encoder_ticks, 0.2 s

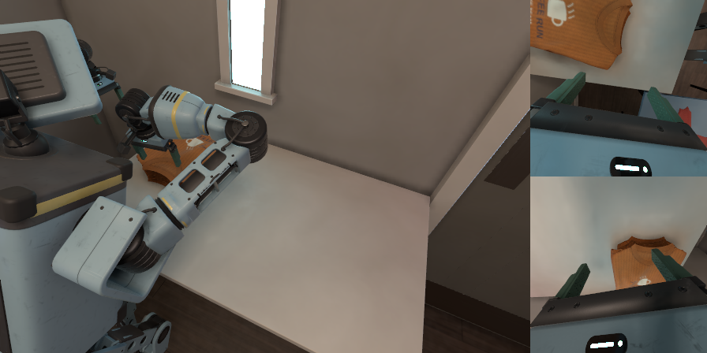R joints 132 25 -88 123 -81 91 -89, 375 -58 280, 18 -1 -98, -13 99 -3, 110. L joints 130 52 -89 101 111 -90 -45, 489 230 302, 0 -24 -97, -99 11 -2, 110. Torso joints 426. Base. Camera -143 -588 887, 68 23 -70, 38 -92 5
3552,2332,1052,3449,1124,3087,1035,110,3522,2636,1035,3202,3310,1024,1537,110,426,0,0,2048

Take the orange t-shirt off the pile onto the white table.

3548,2335,1050,3442,1122,3086,1026,110,3520,2629,1034,3191,3309,1024,1533,110,426,-26,7,2047
